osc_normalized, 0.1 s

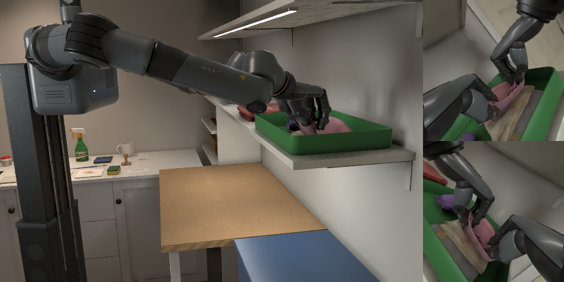R 740 -192 1284, 30 22 -93, 76 53 38, 0, tips 17 38 124, 24 52 125, 6 53 126, -13 48 121. L 719 -109 1284, 37 -7 -93, -90 21 -38, 0, tips 17 -37 124, 24 -54 125, 6 -53 127, -13 -48 121. Base. Camera 619 -1159 1463, -13 97 -22, 99 13 -4

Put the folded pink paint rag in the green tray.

[-0.011, -0.003, -0.009, 0.000, 0.000, 0.000, 1.00, 0.000, 0.000, 0.000, 0.000, 0.000, 0.000, 0.000, 0.000, 0.000, 0.000, 0.000, 0.000, -0.009, -0.004, -0.003, -0.005, 0.004, -0.003, 1.00, 0.000, 0.000, 0.000, 0.000, 0.000, 0.000, 0.000, 0.000, 0.000, 0.000, 0.000, 0.000, 0.000, 0.000, 0.000]
